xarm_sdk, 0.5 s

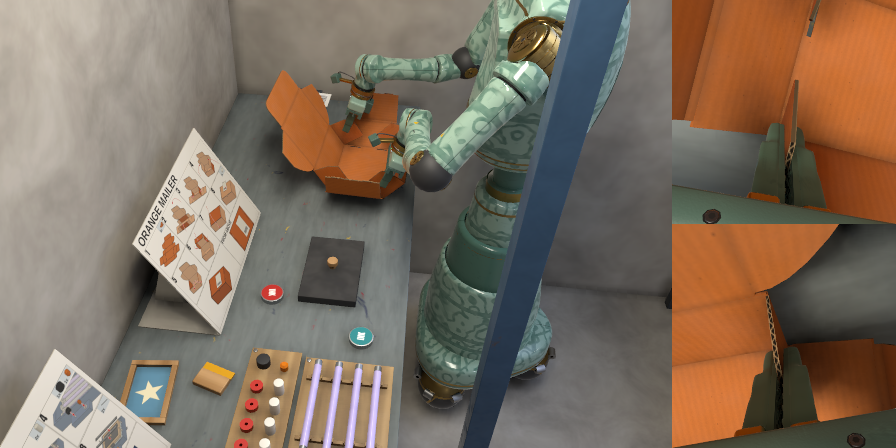R 481 -151 868, 31 3 -95, 1 -100 -2, 2. L 343 86 861, 34 -3 -94, 3 -100 4, 2. Base. Camera 251 1500 1968, 12 -74 -67, -99 -16 1
right.set_servo_cartesian([481.1, -151.3, 867.7, -178.6, -17.8, 0.4])
right.set_gripper_position(18)
left.set_servo_cartesian([342.6, 85.8, 860.9, 177.7, -19.8, 2.3])
left.set_gripper_position(18)
base.move(0.0, 0.0, 0.0)

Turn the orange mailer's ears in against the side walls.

right.set_servo_cartesian([467.7, -150.8, 862.2, -179.7, -29.7, -0.7])
right.set_gripper_position(3)
left.set_servo_cartesian([363.8, 83.2, 855.2, 180.9, 1.1, -2.4])
left.set_gripper_position(0)
